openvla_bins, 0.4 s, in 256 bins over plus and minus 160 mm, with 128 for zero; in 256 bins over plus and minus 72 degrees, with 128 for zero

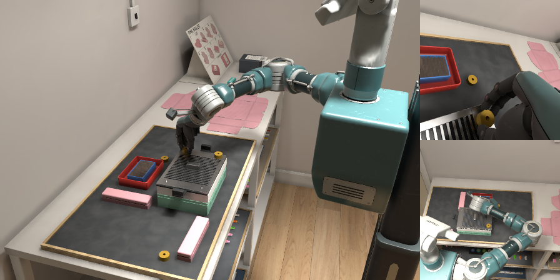R -75 24 1281, -3 88 47, -48 -43 77, 18, tips 15 28 124, 23 61 125, 6 61 125, -10 43 56, -22 42 51. Base. Camera 743, 2 -88 -48

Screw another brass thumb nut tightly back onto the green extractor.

129 127 127 128 134 132 12 127 114 132 128 134 130 128 134 131 128 128 128 128 128 128 128 128 128
